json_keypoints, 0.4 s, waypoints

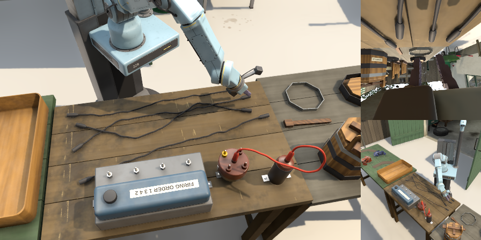R 638 169 75, 26 59 -76, -95 30 -9, 28. Base. Camera 1018 -512 923, -44 38 -82, 66 76 0
{"arm": {"points": [606.0, 97.9, 165.9, 660.6, 161.6, 76.8, 614.8, 176.2, 72.3]}, "base": [0.0, 0.0, 0.000]}

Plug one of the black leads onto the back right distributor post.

{"arm": {"points": [597.1, 102.4, 130.2, 650.5, 171.2, 44.2, 605.6, 189.1, 44.2]}, "base": [-0.1, -0.1, 0.000]}
